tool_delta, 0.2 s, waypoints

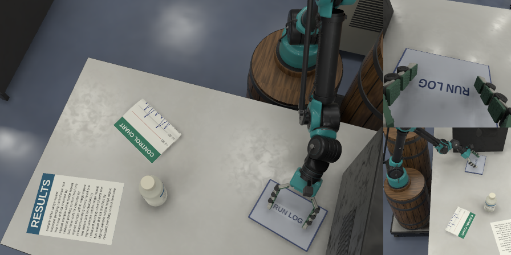R 183 1409 268, -41 64 -65, -85 0 53, 109. Camera 1441, -8 92 38, 100 8 0

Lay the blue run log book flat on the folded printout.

R482503504500500501500
